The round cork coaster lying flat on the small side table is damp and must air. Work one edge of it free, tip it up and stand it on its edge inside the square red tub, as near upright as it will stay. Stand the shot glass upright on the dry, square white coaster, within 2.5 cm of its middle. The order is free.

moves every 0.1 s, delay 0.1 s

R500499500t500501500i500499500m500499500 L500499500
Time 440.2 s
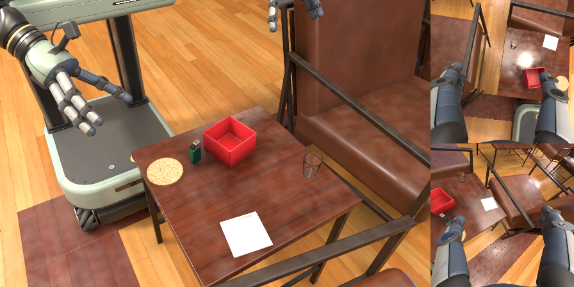C544 R455588365576558471491466406126t500425646i512574647m488574647e397551405 L551587456529584455418498443126t500575645i512426647m488426647e509538492

R500500500499499502500t500512500i500488500m500488500
R500501501498498504500
R503507504496495509500t500511499i500489499m500489499
R506515509495491515500t500507499i500490499m500490499
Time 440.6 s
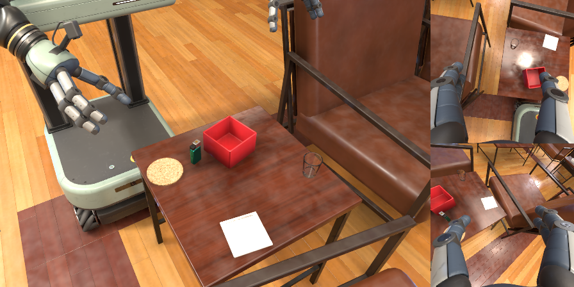C544 R456588365575560472493465407109t500436646i512562647m488562647e398550405 L551587456529584455418498443126t500575645i512426647m488426647e509538492

R510524515493488520500t500506500i500489500m500489500
R512531519493486522500t500506500i500488500m500488500
R513536521493485523500t500506500i500488500m500488500
R513538522494484522500t500507500i500488500m500488500
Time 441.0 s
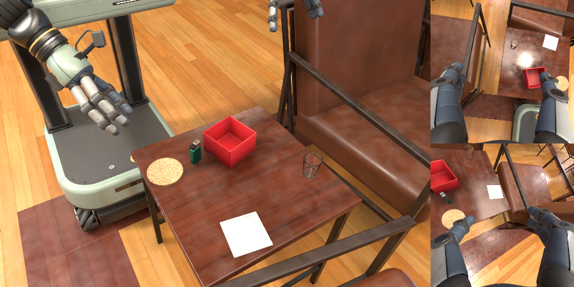C544 R459597371564573476514458410089t500444646i512550647m488550647e404551406 L551587456529584455418498443126t500575645i512426647m488426647e509538492

R514539522495484521500t500508500i500488500m500488500
R514540522496483520500t500509500i500488500m500488500
R514540522497483520500t500509500i500494500m500494500
R514540522497483520500t500509500i500495500m500495500
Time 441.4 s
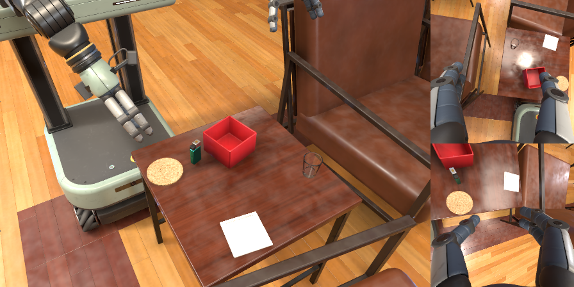C544 R463611378548586481541459418066t500453646i512536647m488536647e416555408 L551587456529584455418498443126t500575645i512426647m488426647e509538492

R514540522498483519500t500509500i500496500m500496500
R514540522499483518500t500503500i500499500m500499500
R513540521500482518500t500503499i500496499m500496499
R513540521501482518500t500505500i500499500m500499500
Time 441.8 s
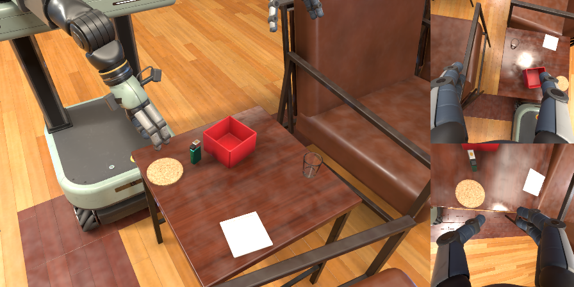C544 R467625386531594487564469430054t500461646i512533647m488533647e428562410 L551587456529584455418498443126t500575645i512426647m488426647e509538492

R513541520502482517500i500499500m500499500
R513542520503481517500t500505500
R513542520504481517500t500502500i500498500m500498500
R512543519504480517500t500505499i500495499m500495499
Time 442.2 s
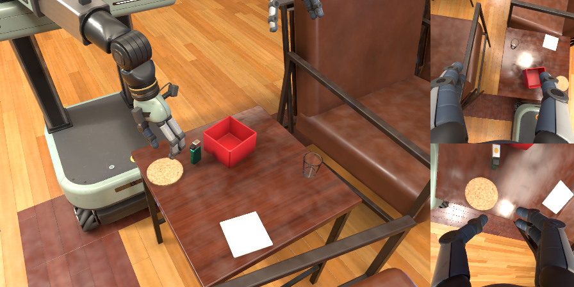C544 R471639393514599494583485446048t500466645i512531646m488531646e442572412 L551587456529584455418498443126t500575645i512426647m488426647e509538492

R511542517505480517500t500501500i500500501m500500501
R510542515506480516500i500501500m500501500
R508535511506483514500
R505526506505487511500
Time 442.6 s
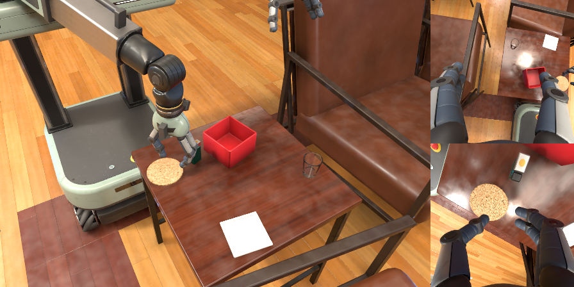C544 R474654399495600500594505467045t500468645i512530647m488530647e456584412 L551587456529584455418498443126t500575645i512426647m488426647e509538492

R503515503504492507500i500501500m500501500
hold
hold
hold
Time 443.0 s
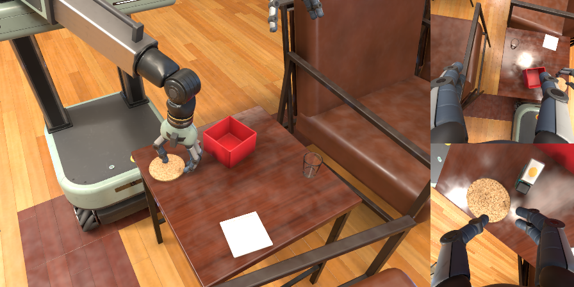C544 R475659400486599503596514476046t500468645i512531646m488531646e464590411 L551587456529584455418498443126t500575645i512426647m488426647e509538492

hold
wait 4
R499491499500499500500
R499481500500498499500
R499464501500496499500
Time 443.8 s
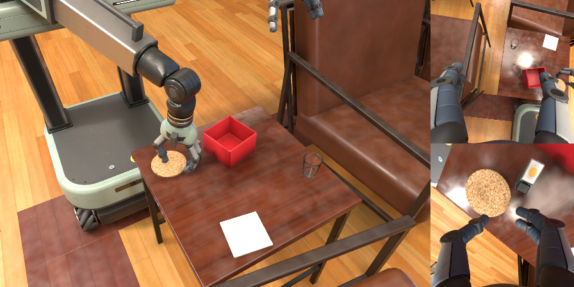C544 R475658400486599503596514477046t500468645i512531646m488531646e464590411 L551587456529584455418498443126t500575645i512426647m488426647e509538492

R499450502500493499500
R499438504500489499500
R499433506500486499500
R499431510500481499500
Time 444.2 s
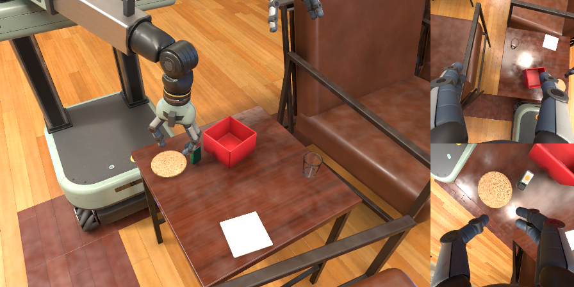C544 R475641401487599502598513485046t500468645i512531646m488531646e462577412 L551587456529584455418498443126t500575645i512426647m488426647e509538492

R499433514500476499500
R498443520500469499500
R498458524500463500500
R497483526500459500500
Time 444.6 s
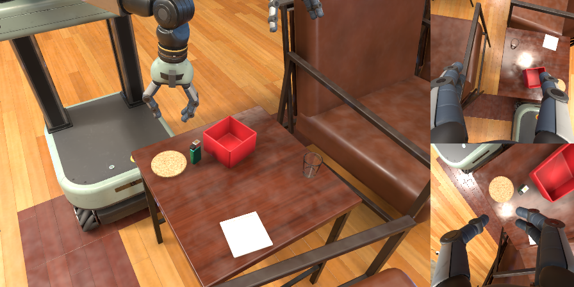C544 R474620406489599498598511515046t500468645i512531646m488531646e460559418 L551587456529584455418498443126t500575645i512426647m488426647e509538492

R498507526499458500500
R498534523499461501500
R499552520499465501500
R499563515500472501500
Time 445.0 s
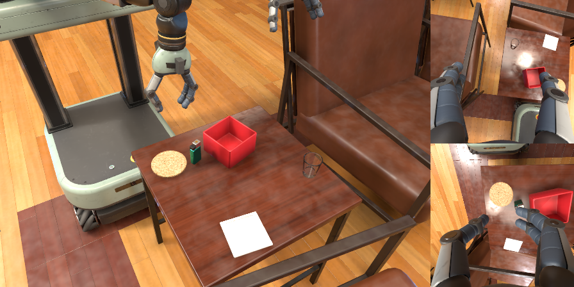C544 R474624414490599492581512558046t500468645i512531646m488531646e457558429 L551587456529584455418498443126t500575645i512426647m488426647e509538492

R499566511500477501500
R499566507500483500500
R499563505499486500500
R499551503499491500500
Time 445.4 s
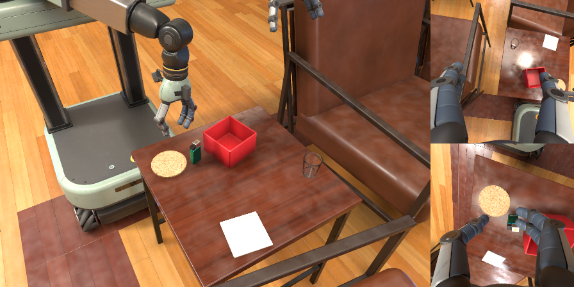C544 R474646418492599490562513577046t500468645i512531646m488531646e457576434 L551587456529584455418498443126t500575645i512426647m488426647e509538492

R499536501500494500500
R499519500
hold
R499502500
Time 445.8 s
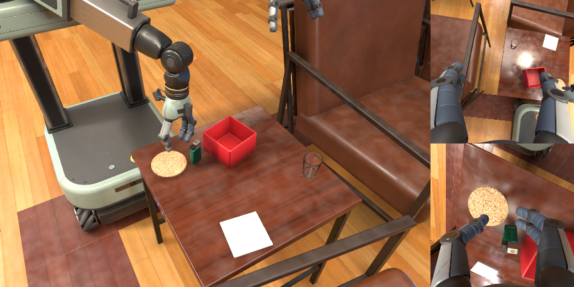C544 R474658419492599489557514581046t500468645i512531646m488531646e457588435 L551587456529584455418498443126t500575645i512426647m488426647e509538492

hold
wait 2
R499503499500498500500
R499507499500497500500
R497513499500494500500
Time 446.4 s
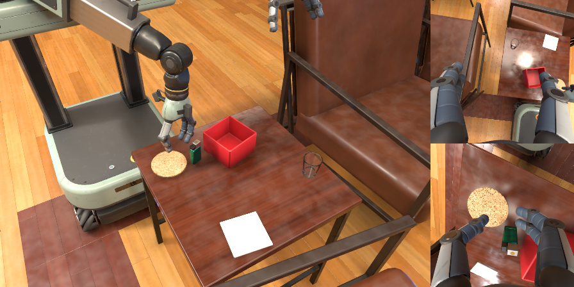C544 R473658419492599489557514581046t500468645i512531646m488531646e457589435 L551587456529584455418498443126t500575645i512426647m488426647e509538492

R496518499500492500500
R494518496500492500500
R493515491500493500500
R490509485500494500500
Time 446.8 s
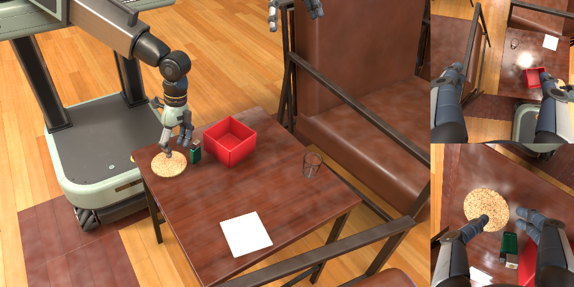C544 R472664418493599488550514586046t500468645i512531646m488531646e455593435 L551587456529584455418498443126t500575645i512426647m488426647e509538492

R486504479500495500500
R483501471
R482499465500501500500
R483499465499507500500
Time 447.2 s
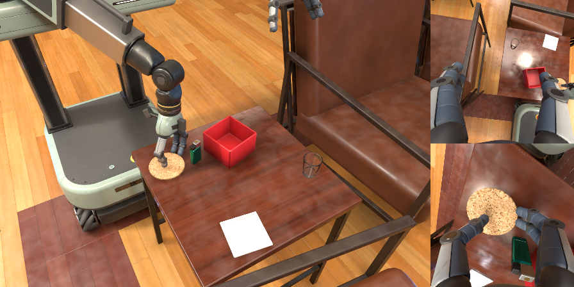C544 R468666412494599488545514588046t500468645i512531646m488531646e452595429 L551587456529584455418498443126t500575645i512426647m488426647e509538492

R486499469499512500500
R490499477500512500500
R493499485500510500500
hold
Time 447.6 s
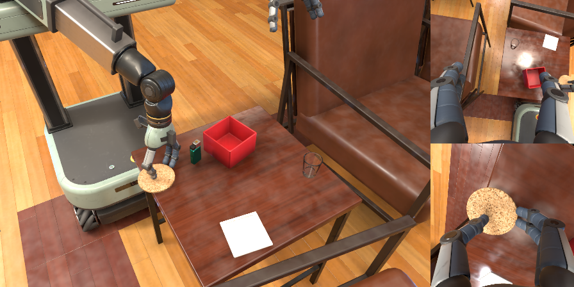C544 R464666401493599488553514583046t500468645i512531646m488531646e449596420 L551587456529584455418498443126t500575645i512426647m488426647e509538492

R498500497500503500500
hold
hold
R500499500
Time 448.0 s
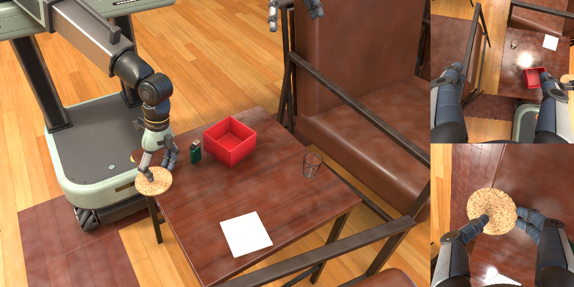C544 R463666399492599489558514580046t500468645i512531646m488531646e448596418 L551587456529584455418498443126t500575645i512426647m488426647e509538492

hold
R500497499501503499500t500505500i500490500m500490500
R500493498503507497500
R497489494508511493500t500505500i500495500m500495500
R491488488514513488500t500505500i500496500m500496500
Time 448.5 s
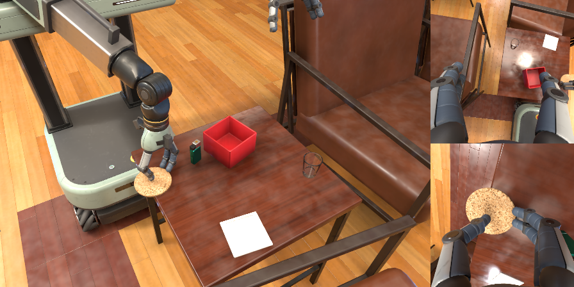C544 R463666399493599490560512579036t500471645i512525647m488525647e448595418 L551587456529584455418498443126t500575645i512426647m488426647e509538492

R483490482518514483500t500505500i500498500m500498500
R478494479520514480500t500501500
R475497479520514478500t500505499i500495499m500495499
R473500480519514477500t500502500i500498500m500498500
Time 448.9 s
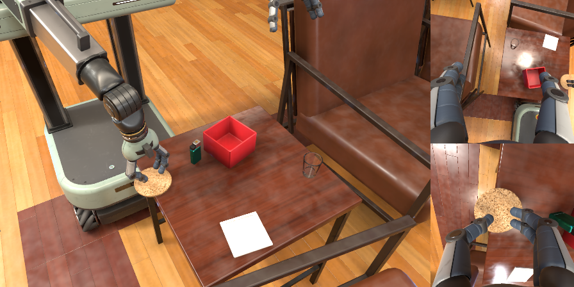C544 R458662394512599512573483566028t500476645i512521646m488521646e436592405 L551587456529584455418498443126t500575645i512426647m488426647e509538492

R473502483518514475500t500506499i500496499m500496499
R473504487517514475500t500499501i500502501m500502501
R475507489516512474500
R479511490516508474500
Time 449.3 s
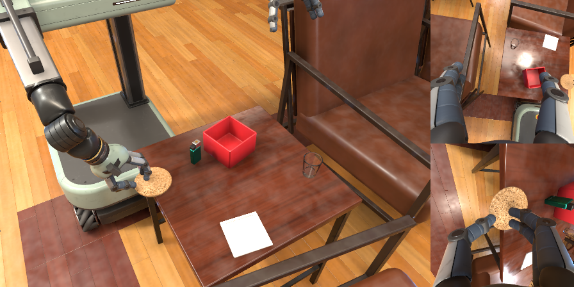C544 R450663389542586528573450547023t500479645i512519646m488519646e415598392 L551587456529584455418498443126t500575645i512426647m488426647e509538492

R485515492515504474500t500499500m500501500
R492517495513501476500i500501500
R501516500511500480500
R511511506507500486500
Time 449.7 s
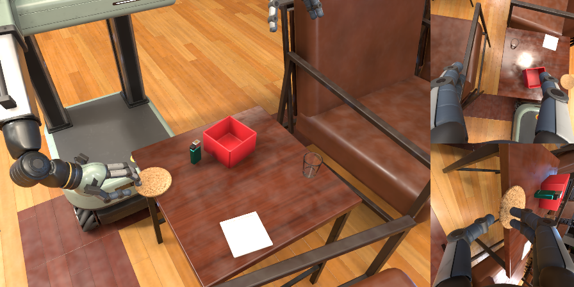C544 R446668386566565538556424533026t500478646i512521647m488521647e398613383 L551587456529584455418498443126t500575645i512426647m488426647e509538492

R517506510504500492500
R521502512
R517498510501500499500t500505500i500494500m500495500
R511493506
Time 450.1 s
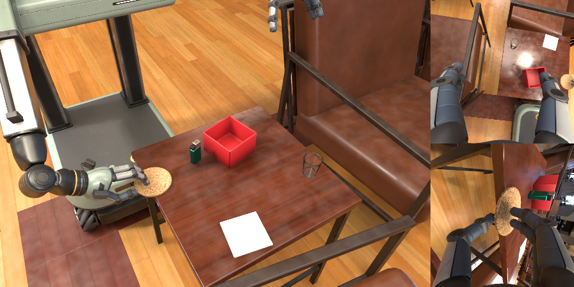C544 R451670390572556541548417529026t500478646i512521647m488521647e399621383 L551587456529584455418498443126t500575645i512426647m488426647e509538492

R505488503t500505500i500494500m500495500
R501485501t500505500i500494500m500495500
R501483500t500505500i500494500m500495500
R501482501t500505500i500494500m500495500
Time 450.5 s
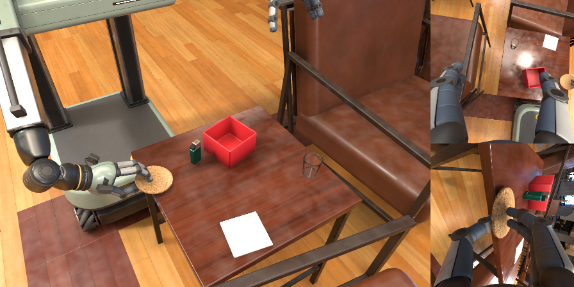C544 R453667391572556541548417528015t500483646i512515647m488515647e401619384 L551587456529584455418498443126t500575645i512426647m488426647e509538492

R503482502t500505500i500494500m500494500
R505483503t500505500i500494500m500494500
R505486502t500501500i500494500m500494500
R503491501t500503499i500497499m500498499
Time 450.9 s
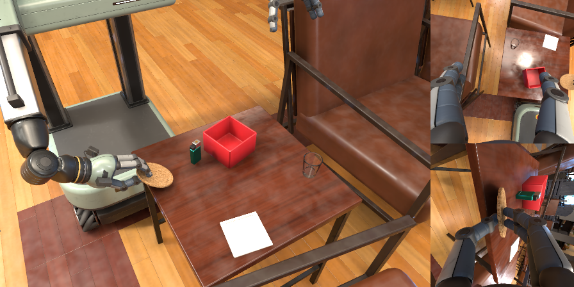C544 R454661391572556541548417528003t500488646i512509648m488510647e401613385 L551587456529584455418498443126t500575645i512426647m488426647e509538492

Rt500507496i500494496m500496497
Rt500512494i500492495m500493496
Rm500492496
R500499500
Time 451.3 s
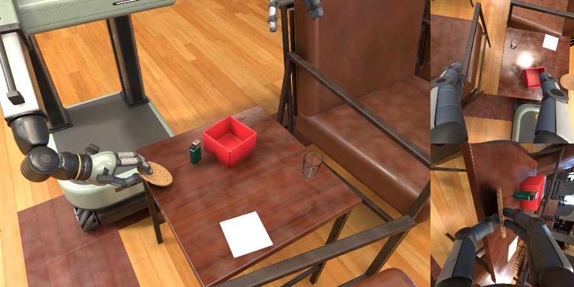C544 R455659392572556542548417528001t500490645i512508647m488509647e402612385 L551587456529584455418498443126t500575645i512426647m488426647e509538492

Rt500510496
Ri500491496
R500498500
R500492501500500501500
R501483501499501502500
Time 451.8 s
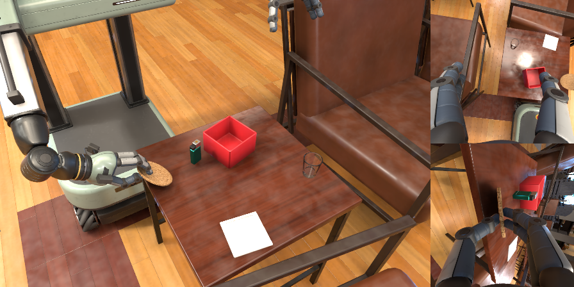C544 R455659392572556542548417528001t500490645i512508647m488509646e402612385 L551587456529584455418498443126t500575645i512426647m488426647e509538492

R505467504498503505500
R510453507497505508500
R518445513495507511500
R525444518494508514500
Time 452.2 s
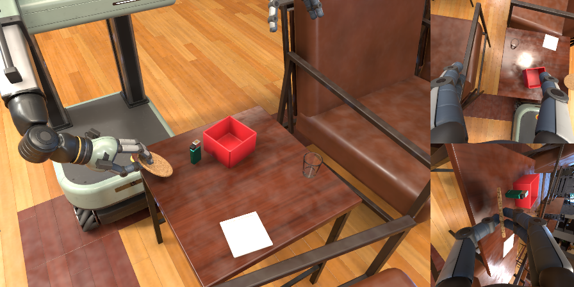C544 R457648393569562537555421528001t500490645i512508647m488509646e404601389 L551587456529584455418498443126t500575645i512426647m488426647e509538492

R532450523493510516500
R537457526492511516500
R541466528491512516500
R542472529491513516500
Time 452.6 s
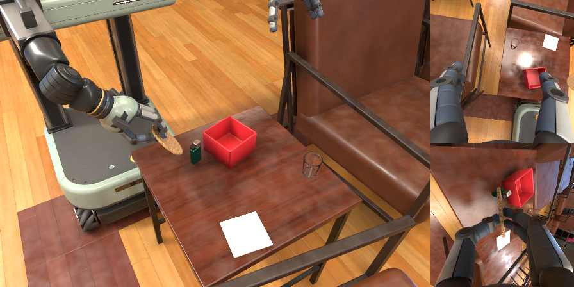C544 R466633399561575526570434528001t500490645i512508647m488509646e414580402 L551587456529584455418498443126t500575645i512426647m488426647e509538492

R543478529490514516500
R543483529490514515500
R544488530489514514500
R543491530489514513500
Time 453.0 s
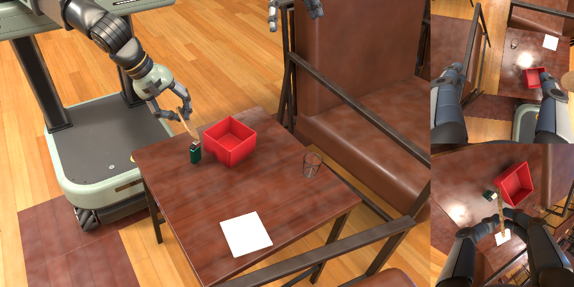C544 R480626409548588508585452523001t500490645i512508647m488509646e431567419 L551587456529584455418498443126t500575645i512426647m488426647e509538492

R542495529488514513500
R541497528488515512500
R539500527487515511500
R537503525487515511500
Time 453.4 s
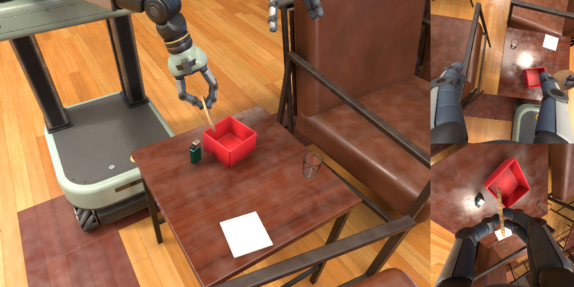C544 R495624420531594487595470512001t500490645i512508647m488509646e451563436 L551587456529584455418498443126t500575645i512426647m488426647e509538492

R532506522487514511500
R527508518487514510500
R518508513489511507500
R511507508492508505500
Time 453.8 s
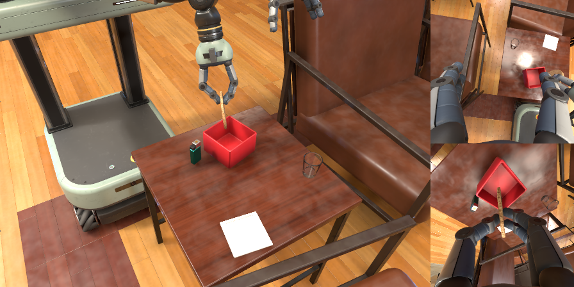C544 R506627427516593468599483500001t500490645i512508647m488509646e470565450 L551587456529584455418498443126t500575645i512426647m488426647e509538492

hold
R501502501498502501500
hold
hold
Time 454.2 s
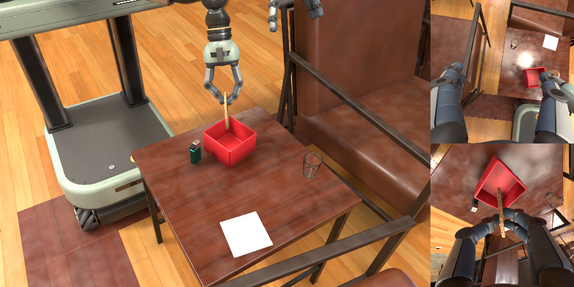C544 R507628428511592462599486496001t500490645i512508647m488509646e476568456 L551587456529584455418498443126t500575645i512426647m488426647e509538492

hold
R499503500
R499508500
R499518499
R499526499501499500500
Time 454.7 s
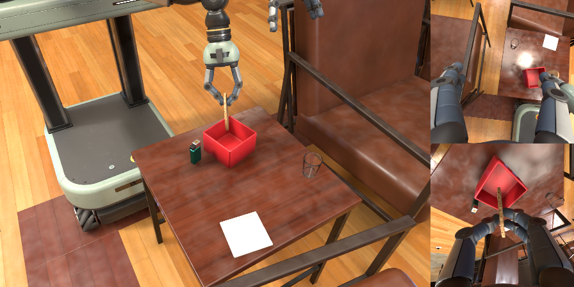C544 R507629428511592462599486496001t500490645i512508647m488509646e476569456 L551587456529584455418498443126t500575645i512426647m488426647e509538492

R498532499
R497535500
R496534500
R495531500500500500500
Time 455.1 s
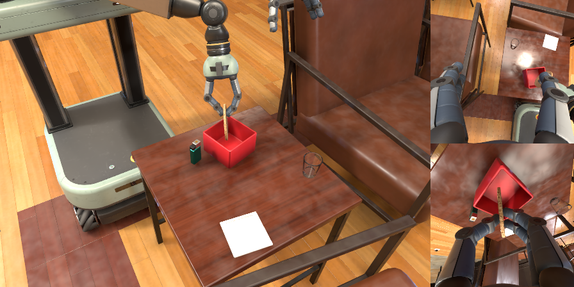C544 R507639428511592463599486496001t500490645i512508647m488509646e476577455 L551587456529584455418498443126t500575645i512426647m488426647e509538492

R495524500
R496517500
R497510500
R499505500t500507497i500493497m500494497
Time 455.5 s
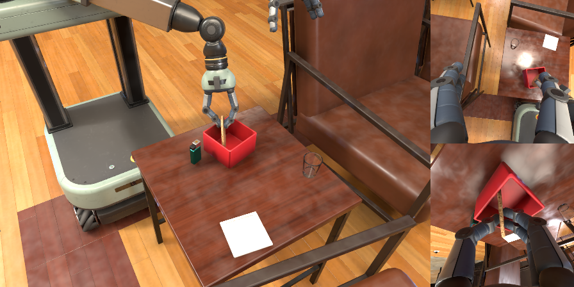C544 R505649428511592463599487496001t500490645i512508647m488509646e475585455 L551587456529584455418498443126t500575645i512426647m488426647e509538492

R499502500t500502499i500498499m500498499
Rt500499500i500501500m500501500
Rt500497500i500503500m500503500
Rt500495500i500505500m500505500
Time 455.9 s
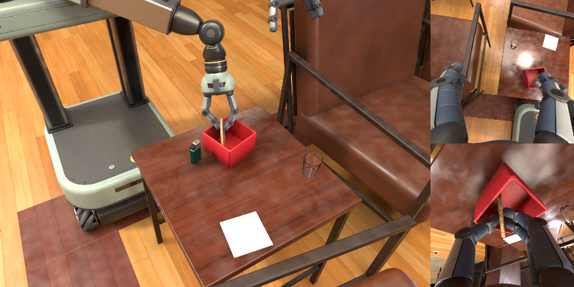C544 R505650428511592463599487496003t500489645i512509647m488509647e475586456 L551587456529584455418498443126t500575645i512426647m488426647e509538492

Rt500494500i500507500m500506500
Rt500497500m500504500
Ri500503500
hold
